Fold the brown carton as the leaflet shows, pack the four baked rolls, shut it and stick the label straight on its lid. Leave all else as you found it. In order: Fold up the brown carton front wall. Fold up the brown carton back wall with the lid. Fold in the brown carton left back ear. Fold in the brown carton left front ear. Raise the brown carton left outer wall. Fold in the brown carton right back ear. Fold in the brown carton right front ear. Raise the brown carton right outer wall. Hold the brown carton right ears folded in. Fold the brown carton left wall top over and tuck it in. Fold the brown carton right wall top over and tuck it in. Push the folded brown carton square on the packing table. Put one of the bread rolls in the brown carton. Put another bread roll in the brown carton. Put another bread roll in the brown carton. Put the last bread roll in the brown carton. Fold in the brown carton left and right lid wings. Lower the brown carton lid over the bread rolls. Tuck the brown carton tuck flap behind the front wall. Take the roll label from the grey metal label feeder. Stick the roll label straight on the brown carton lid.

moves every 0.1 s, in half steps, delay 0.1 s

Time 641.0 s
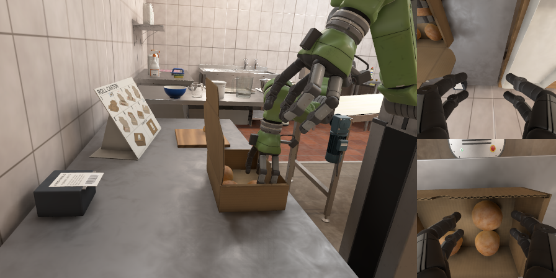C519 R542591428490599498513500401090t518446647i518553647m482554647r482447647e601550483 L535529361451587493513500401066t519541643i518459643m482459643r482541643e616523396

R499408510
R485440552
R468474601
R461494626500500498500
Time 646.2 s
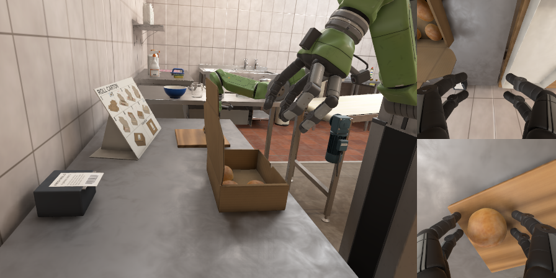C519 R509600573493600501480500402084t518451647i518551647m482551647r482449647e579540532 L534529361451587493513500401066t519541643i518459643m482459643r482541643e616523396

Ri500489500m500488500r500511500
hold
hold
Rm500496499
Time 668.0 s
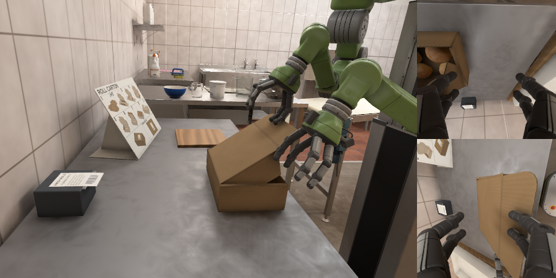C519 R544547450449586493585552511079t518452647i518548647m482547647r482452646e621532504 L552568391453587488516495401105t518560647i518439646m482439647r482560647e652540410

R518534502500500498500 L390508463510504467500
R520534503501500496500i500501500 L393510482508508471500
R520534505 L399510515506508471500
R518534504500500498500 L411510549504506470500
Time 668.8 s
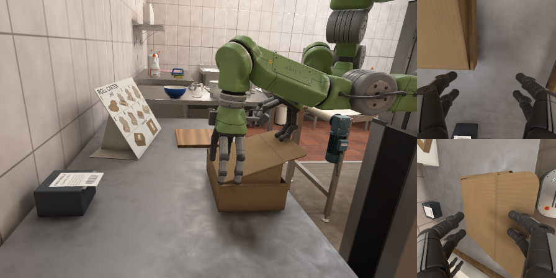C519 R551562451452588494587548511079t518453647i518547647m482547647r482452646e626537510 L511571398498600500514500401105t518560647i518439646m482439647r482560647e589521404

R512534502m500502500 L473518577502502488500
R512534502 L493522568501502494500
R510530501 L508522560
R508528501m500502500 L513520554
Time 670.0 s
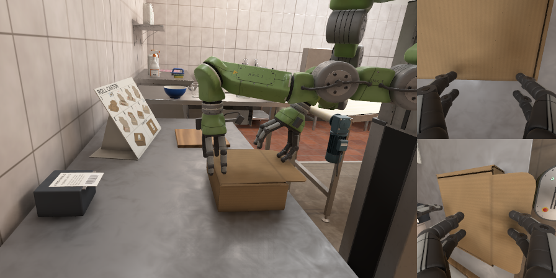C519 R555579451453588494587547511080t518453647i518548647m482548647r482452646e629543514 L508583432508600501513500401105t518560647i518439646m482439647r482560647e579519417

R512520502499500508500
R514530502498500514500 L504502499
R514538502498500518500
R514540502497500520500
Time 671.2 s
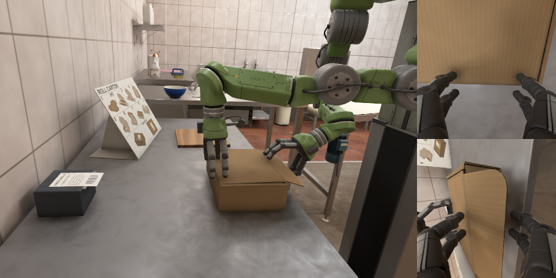C519 R561593452420559490559581508083t518452647i518551647m482550647r482452646e628548533 L509586432508600501513500401106t518561647i518439647m482439647r482560647e580520417

Ri500497500
L502502500
hold
L500500500i500501500
L492494497i500501500
R500498500500500498500 L480488495
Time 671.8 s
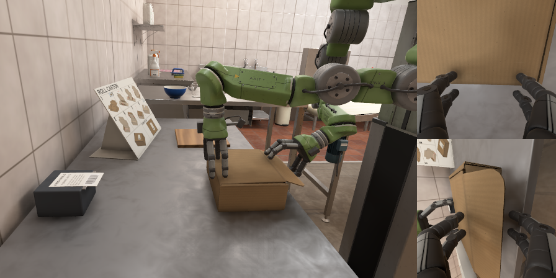C519 R561593452418556489555583507080t518452647i518548647m482548647r482452646e628548534 L509585432508600502513501401106t518561647i518439647m482439647r482560647e580520417

R486490496501500494500 L470490496
R474480495501500490500 L468500496i500499500
R471470494501500490500 L473510494
R474466497501500490500 L480518495
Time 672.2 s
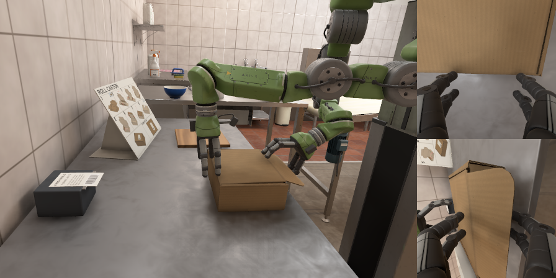C519 R558591452420559489559581508079t518452647i518548647m482548647r482452646e630548532 L503585431509600501513500401106t518561647i518440647m482439647r482560647e574517418

R478464495501500492500 L492524497
R480462497501500492500 L500526500
R482460498501500490500 L508522501
R484460498502500488500 L512512502
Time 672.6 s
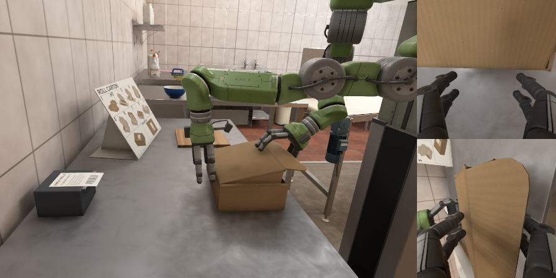C519 R553585451424564490564577508080t518452647i518548647m482548647r482452646e632547527 L500589430509600501513500401106t518561647i518439647m482439647r482560647e571517418

R480462495502500488500 L510506499
R474466495501500490500
R469476494 Lt500499500
R461486493
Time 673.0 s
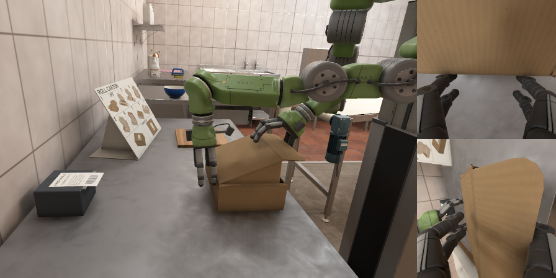C519 R549576451431571490571570509080t518452647i518548647m482548647r482452646e632546521 L502591431508600501513500401106t518561647i518439647m482439647r482560647e572519418

R458498494
R458506494 Li500500499
R461516493499502506500 Lt501499500
R465520493499502510500i500499500
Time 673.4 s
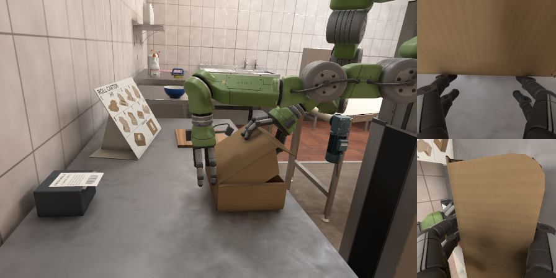C519 R541575450431572490571570510081t518452647i518549647m482549647r482451646e630547515 L501591431508600501514500401106t518561647i518439647m482439647r482560647e572519418

R466516495498500518500
R466506495497500524500m500498500
R469498494497500526500i500499500
R474500495497500522500r500501500
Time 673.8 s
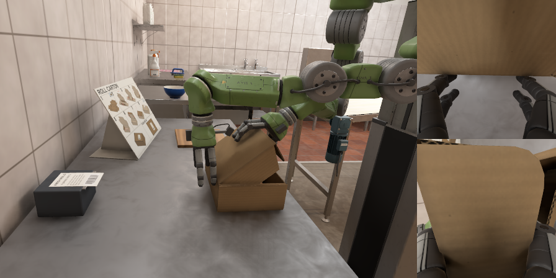C519 R533577448423563489562578508081t518452647i518549646m482549647r482451646e630549514 L501591431508600501514500401106t518561647i518439646m482439647r482560647e572519418

R498506500500502502500i500498500 Li500500501
R524512503505502478500r500502501
R538506503506500469500 Lt501499500
R546494504504500468500 Li500501500
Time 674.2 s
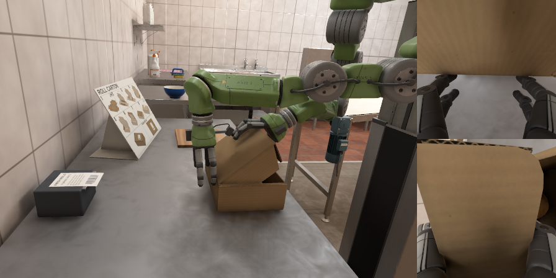C519 R532576448420558489558581507080t518452647i518548646m482548646r482451646e630550515 L501591431508600501514500401106t518561647i518439646m482439647r482560647e572519418

R550482505504500472500r500502500
R552474505503500478500
R554468505502500482500
R555466507502500484500t500503500r500504500 Lt500501500i500499500
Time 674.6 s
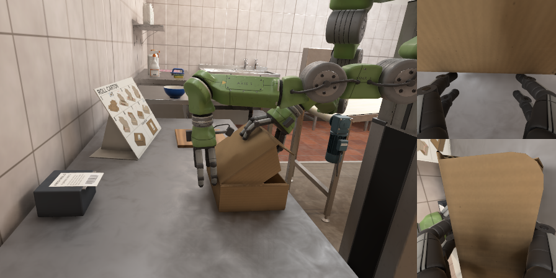C519 R541575449433574491573567510082t518450647i518547646m482548646r482450647e629546515 L502592431509600501513500401104t519560647i518440647m482439647r482560647e572519418

R555464507502500482500i500500501m500500501
R552462505503500478500i500501500m500501500r500503500
R530454504505502476500t501500500
R508446501505500476500t500499500
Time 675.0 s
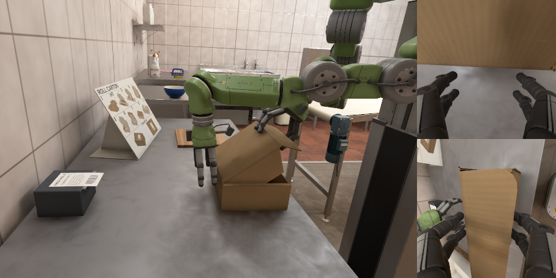C519 R554566451445583492583555511079t518452647i518547647m482547647r482452647e629541516 L502592431508600501513500401106t519561647i518439647m482439647r482560647e572519418

R488444496503500478500t500499500r500499500e465476447
R478448495502500484500e459484448
R484468496501500492500
R496488499
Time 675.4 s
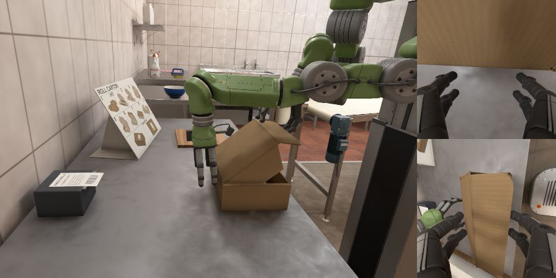C519 R553555451458591494590542512081t518452647i518548646m482548647r482453647e623536506 L502592431508600501513500401106t519561647i518439647m482439647r482560647e572519418

Rr500499500
R504498501500500500500
R502500500
hold
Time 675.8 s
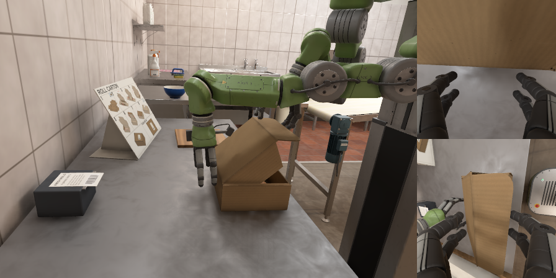C519 R553554451460591494590541512081t518452647i518549646m482548647r482452647e622535505 L502592431508600501513500401106t519561647i518439647m482439647r482560647e572519418

hold
hold
hold
L504498501
hold
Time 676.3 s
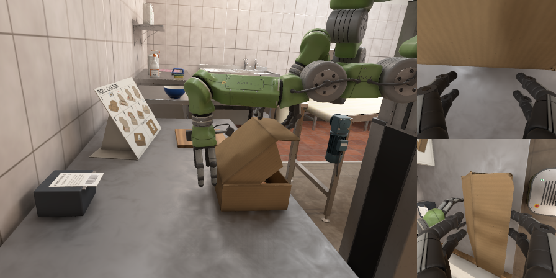C519 R552554451460591494591541512081t518452647i518549646m482548647r482452647e622535505 L502592431508600501513500401106t519561647i518439647m482439647r482560647e572519418

hold
hold
R516502502500502500500 L505498505500502500500e500490502
R528502504500504500500 L509498509e503492504
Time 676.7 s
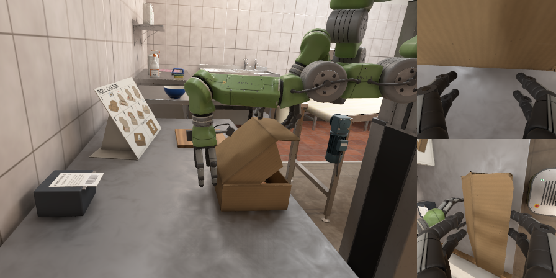C519 R553554451460591494591541512081t518452647i518548646m482548647r482452647e622535505 L502592431508600501513500401106t519561647i518439647m482439647r482560647e572519418

R533502507500504500500 L511500512500504500500
R531500506500504500500 L513500512500504500500
R522484505
R514470502
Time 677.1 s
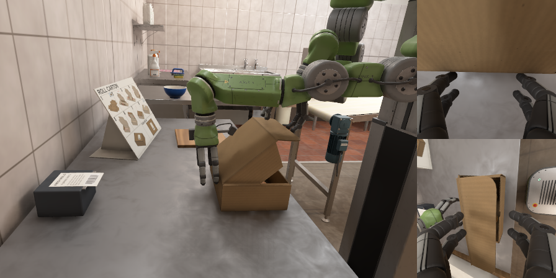C519 R558555452459591495591541509081t518452647i518548646m482548647r482452647e625535509 L503592433508600501511500401106t519561647i518439647m482439647r482560647e573518419

R506478499
R502492498
hold
hold
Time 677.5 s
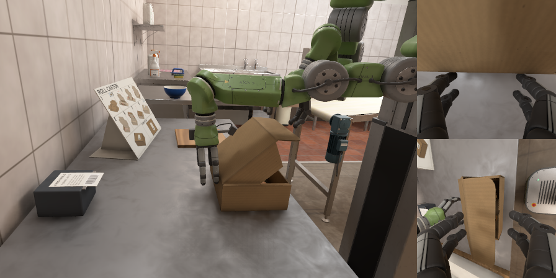C519 R560551452460591495591541509081t518452647i518548646m482548647r482452647e625533509 L504592433509600501511500401106t519561647i518439647m482439647r482560647e574518419

hold
hold
hold
R504498499
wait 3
R486486500500500498500e489496480
R468474498e477494465
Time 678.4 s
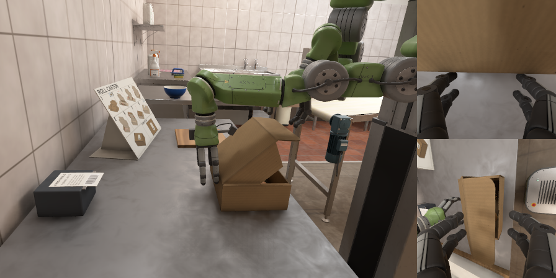C519 R560550452460591495591541509081t518452647i518548646m482548647r482452647e625533509 L504592433509600501511500401106t519561647i518439647m482439647r482560647e574518419

R456484494501500496500e471494462
R456502494e474500468
R462512495500500498500e477508477 Le498498500
R472520498
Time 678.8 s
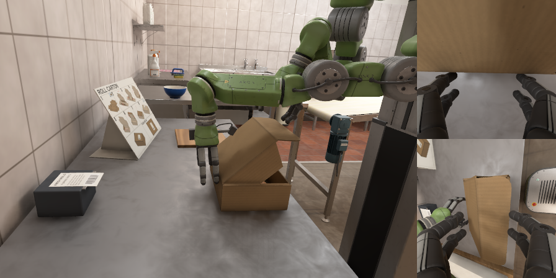C519 R552548452462593496592538509081t518452647i518548646m482548647r482452647e619532502 L504592433508600501511500401106t519561647i518439647m482439647r482560647e574518419

R488524498500500500500
R502526500
R510528501500500498500
R510530501e509504507
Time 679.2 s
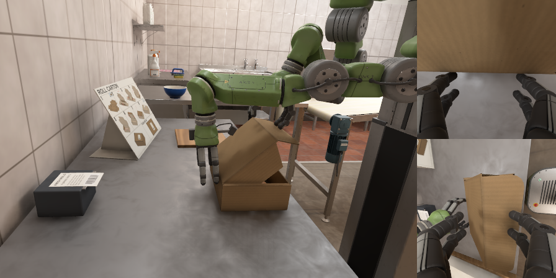C519 R548552451463593496592537510081t518452647i518548646m482548647r482452647e618535500 L504592433509600501511500401106t519561647i518439647m482439647r482560647e574518419

R506532499501500496500e507504505
R502532498501500494500e500510500
R498532500501500494500
R494530499501500494500m500499500
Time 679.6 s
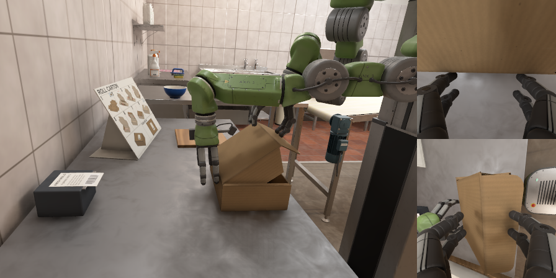C519 R549559451466594496593534510081t518452647i518548646m482548646r482452647e619536502 L504592433508600501511500401106t519561647i518439647m482439647r482560647e574518419

R488530498501500492500
R486528498501500492500
R490516499 Lt499500500
hold
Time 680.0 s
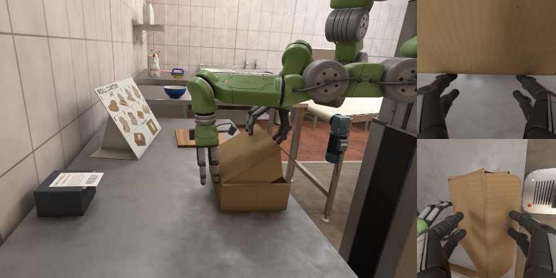C519 R547567451472596497596528510081t518452647i518549646m482549646r482452647e616538500 L504592433508600501511500401106t519561647i518439647m482439647r482560647e574518419

Ri500498501m500498501
R502500500m500497501
R500502500500500500500
R488510498500500498500m500497500 L502500500500502500500
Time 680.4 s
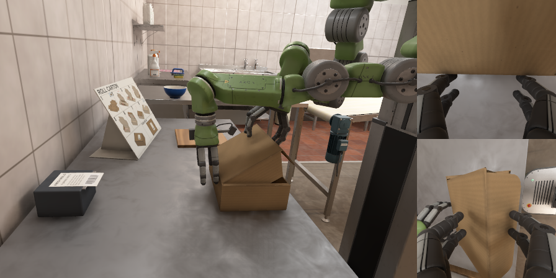C519 R546567451473596497596527510081t518452647i518549647m482549647r482452647e616538500 L504592433508600501511500401106t518561647i518439647m482439647r482560647e574518419

R476516497501500494500i500498500m500497500
R472520496501500492500
R474522499501500490500i500497500m500496500
R482526500501500490500i500496500
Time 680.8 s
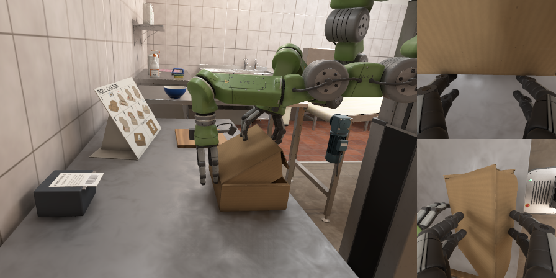C519 R543570450477597498597523510082t518452647i518550647m482550647r482452647e612538497 L503592433508600501510500401106t518561647i518439647m482439647r482560647e573518419

R490526499499500494500m500495500 Li500500499
R500526500m500494500
R508526501500500502500i500495500
R512526502501500508500m500494500
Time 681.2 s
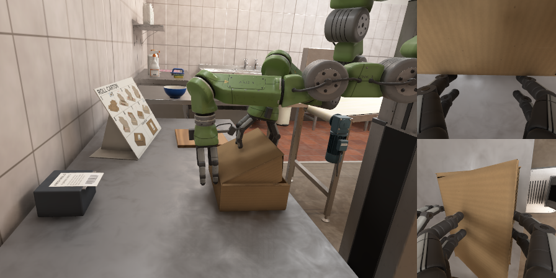C519 R540576450483599498598517510082t518452647i518549647m482550647r482452647e610539495 L503592433508600501511500401106t518561647i518439646m482439647r482560647e573518419

R514524502498500512500 Lt501500500
R518520502499500510500
R520516503499500504500t500501500 Li500500501
R522514503501500494500t500503500i500496500
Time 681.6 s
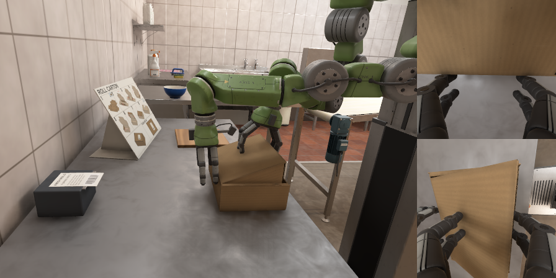C519 R543581451477597497597523510083t518450647i518548647m482549646r482450647e614543498 L503592433508600501511500401106t518561647i518439646m482439647r482560647e573518419

R522514501502500486500
R516516500503500480500t500510500i500490500m500489500r500512500
R512518500501500480500t500511500i500489500m500489500r500514500
R508518501501500480500t500510500i500488499m500488499r500516500
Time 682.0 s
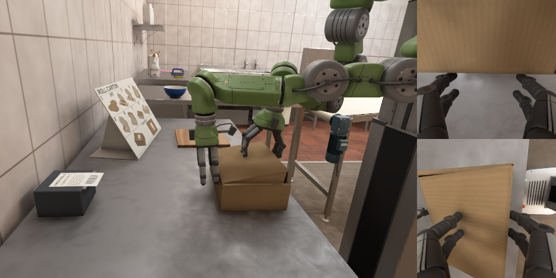C519 R546583451482598498598518510081t518449646i518546647m482546646r482448646e614543498 L504592433509600501510500401106t519561647i518439647m482439647r482560647e574518419

R508520501503500480500t500509500m500488499r500516500
R504514501502500486500t500505500i500494499m500493499r500510500
Rt500501500i500497500m500497500r500506501
Rt500501500i500498499m500498499r500506501
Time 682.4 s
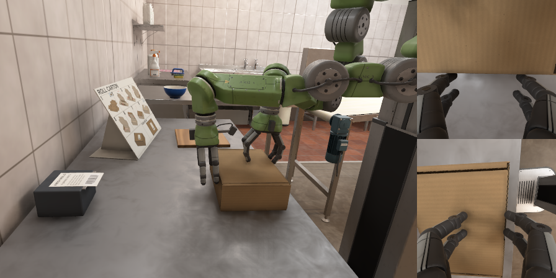C519 R547585451494600499599506510065t518459646i518540646m482540646r482454646e611541496 L504592433508600501510500401106t519561647i518439647m482439647r482560647e573518419

Ri500499499m500499499r500504501
Rt500495501i500507501m500507501r500499501
Rt500492500i500511501m500511501r500496500
R506508501t500493500i500512501m500512501r500495500
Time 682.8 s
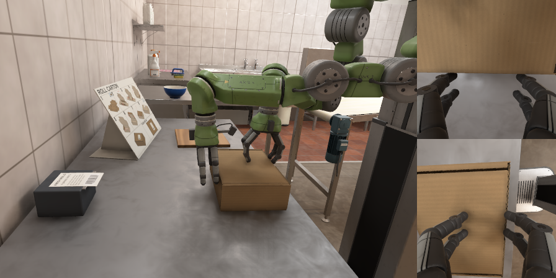C519 R547586451495600499599505510065t518459647i518540645m482540646r482456646e610541496 L504592433509600501510500401106t519561647i518439647m482439647r482560647e573518419

Ri500512501m500512501r500494500
Ri500511501m500510500r500495500
Ri500504500m500504500
Ri500497500m500497500
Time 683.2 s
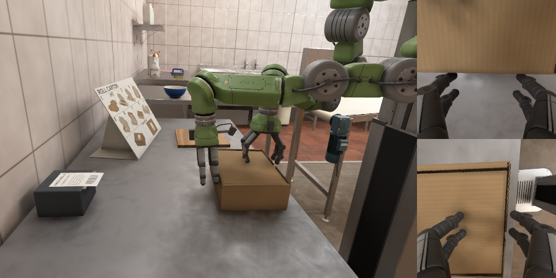C519 R547586451496600499599504510084t518452647i518552647m482552647r482452646e610541496 L504592433509600501510500401106t519561647i518439647m482439647r482560647e574518419

R502490500i500495500 L500486498t500495500i500504500m500505500r500496500
R502460500m500496500r500498501 L493456495t500490500i500509500m500510500r500491500
R499432508500504498500r500501500 L487430490t500488500i500511500m500512500r500489500
R492426529500514500500r500502500 L484420482498506502500i500511500m500512500r500489500
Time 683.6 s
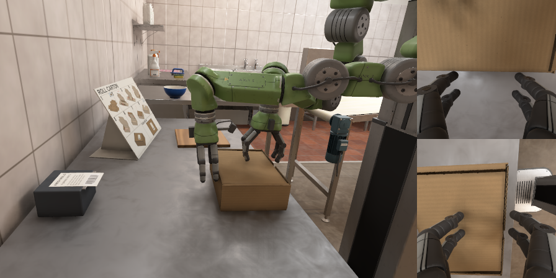C519 R547583451496600499599504510081t518452647i518549647m482549647r482449647e610540496 L503588433509600501510500401097t519556647i518443647m482444647r482557647e573516419

R482438556500528500500 L483430461496516503500t500495500i500511497m500512495r500489497e487478488
R471460583498542500500r500502500 L475454430491534507500t500496500i500512493m500512490r500489492
R462480600498552500500r500501500 L470480405485548508500t500495499i500513487m500513485r500488487
R460488606498554502500 L468490395483554510500t500493495i500509489m500505493r500492489
